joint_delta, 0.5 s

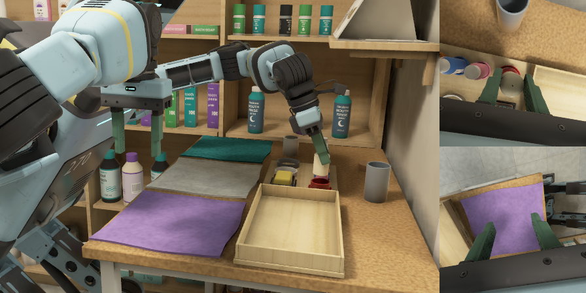R joints 148 51 -74 134 -55 103 0, 324 -201 182, -1 -1 -100, -100 1 1, 57. L joints 141 24 -98 86 -97 78 63, 653 103 103, 41 -1 -91, -1 -100 1, 34. Torso joints 272. Base. Camera 620 -892 397, -20 94 -27, 98 22 2

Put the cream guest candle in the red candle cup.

L491501496500491490501497 B500500500
